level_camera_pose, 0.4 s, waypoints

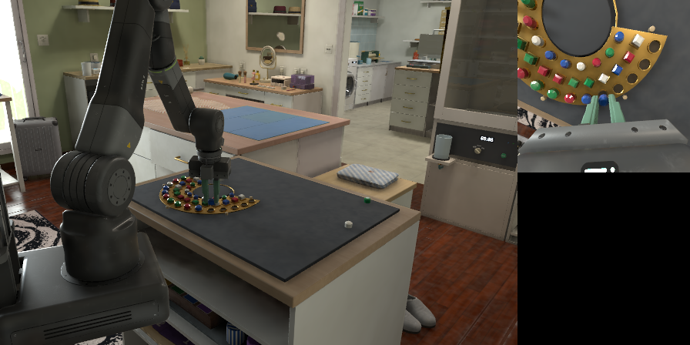R -127 480 1139, 1 100 7, 99 0 -14, 18. Base. Camera 533, 1 33 94, 100 -2 0
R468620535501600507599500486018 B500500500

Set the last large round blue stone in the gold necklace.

R468620534501600507599500486000
